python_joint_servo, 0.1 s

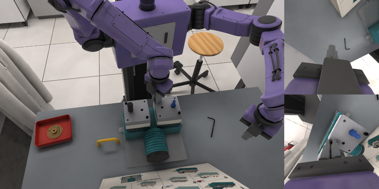R joints 160 12 42 121 -10 -64 134, 366 -60 170, 0 1 -100, 88 48 0, 8. L joints 107 28 79 66 -37 -114 13, 612 176 181, 0 0 -100, -88 -48 0, 0. Torso joints 653. Base. Camera 770 -243 807, -56 17 -81, 30 95 -1
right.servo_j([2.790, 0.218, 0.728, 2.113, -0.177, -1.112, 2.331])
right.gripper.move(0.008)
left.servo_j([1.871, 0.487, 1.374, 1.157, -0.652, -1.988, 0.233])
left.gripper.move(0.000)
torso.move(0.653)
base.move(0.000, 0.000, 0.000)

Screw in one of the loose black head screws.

right.servo_j([2.803, 0.205, 0.719, 2.114, -0.161, -1.104, 2.367])
right.gripper.move(0.023)
